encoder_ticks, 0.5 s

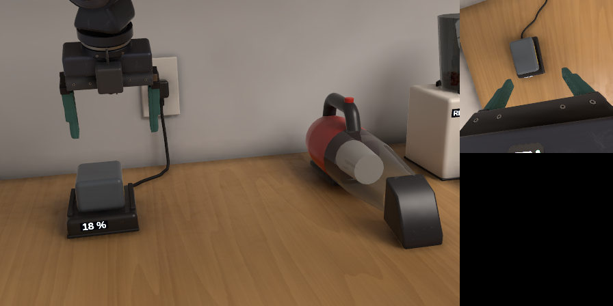R joints -59 42 -5 69 -16 59 63, 699 649 166, 34 0 -94, 0 -100 0, 99. Camera -105 642 366, 94 -18 -30, -20 -98 -3
1375,2522,1996,2834,1867,2721,2766,99

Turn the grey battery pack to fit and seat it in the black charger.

done
